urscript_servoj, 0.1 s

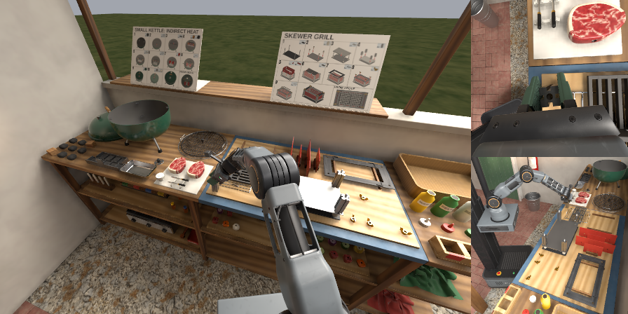R joints -10 52 77 54 46 79, 640 209 86, 18 62 -76, 96 -28 0, 28. Torso joints 460. Base. Camera 25 159 718, 77 -7 -63, -9 -100 0
servoj([-0.1666, 0.9018, 1.3388, 0.9469, 0.8038, 1.3704])
rq_move(179)
set_torso([0.460])
set_base([0.000, 0.000, 0.0000])

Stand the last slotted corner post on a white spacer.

servoj([-0.1546, 0.8809, 1.3402, 0.9309, 0.8232, 1.3839])
rq_move(255)
set_base([0.000, 0.000, -0.0002])
